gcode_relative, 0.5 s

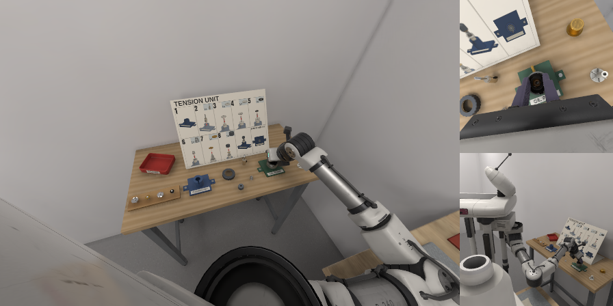R 742 15 61, 49 26 -83, 47 -88 0, 26. Base. Head 21 45. Camera 246 29 555, 66 25 -71, 36 -93 0

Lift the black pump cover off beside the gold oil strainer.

G91 G1 X6.7 Y-5.5 Z22.1 A0.0 B0.0 C-1.5 S0.5
